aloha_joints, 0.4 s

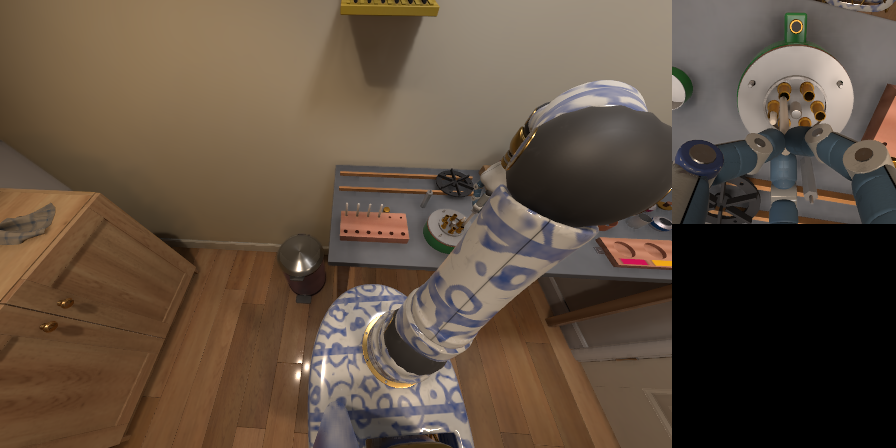R joints 36 12 -6 104 1 64 -108, 375 -269 184, 0 -1 -100, 41 91 0, 2, tips 0 -7 146, 8 4 146, -9 5 146. Torso joints 537. Base. Camera 11 147 672, 56 -3 -83, -5 -100 0
[0.620, 0.208, -0.099, 1.807, 0.021, 1.121, -1.879, 0.01, 0.000, -0.007, 0.146, 0.008, 0.004, 0.146, -0.009, 0.005, 0.146, 0.537, 0.000, 0.000, 0.000]

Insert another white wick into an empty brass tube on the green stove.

[0.630, 0.237, -0.099, 1.801, 0.036, 1.120, -1.896, 0.01, 0.000, 0.005, 0.139, -0.010, -0.005, 0.133, 0.009, -0.003, 0.134, 0.537, 0.000, 0.000, 0.000]
